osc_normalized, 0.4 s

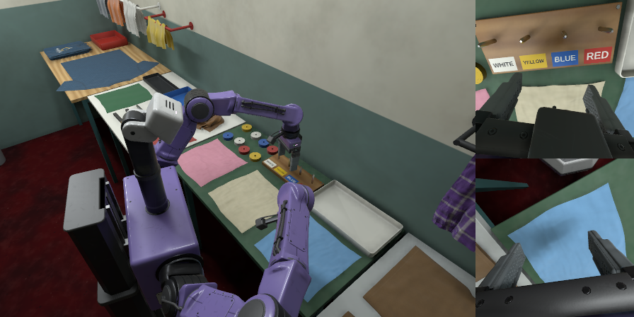R 389 -175 119, -1 0 -100, 0 100 0, 94. L 573 194 117, -1 0 -100, 0 -100 0, 94. Base. Camera 94 -621 887, 24 74 -63, 94 -34 -3

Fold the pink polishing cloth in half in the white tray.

[0.000, 0.000, 0.000, 0.000, 0.000, 0.000, -1.00, 0.000, 0.000, 0.000, 0.000, 0.000, 0.000, -1.00, 0.029, 0.000, 0.078]
